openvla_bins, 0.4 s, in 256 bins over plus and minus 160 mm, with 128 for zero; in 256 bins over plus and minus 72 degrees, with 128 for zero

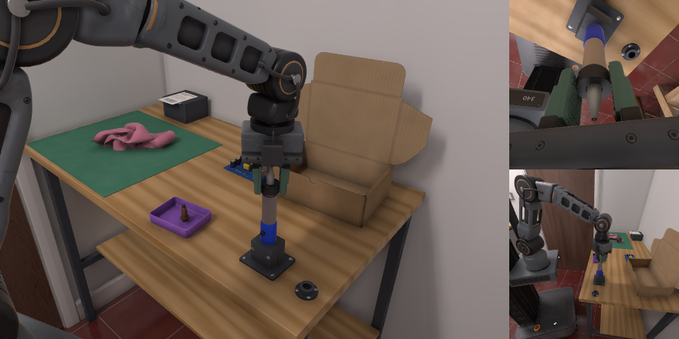R 26 23 654, -1 87 48, 100 1 0, 31. Camera 510, 1 -88 -48

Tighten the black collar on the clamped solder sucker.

128 128 128 128 128 128 132
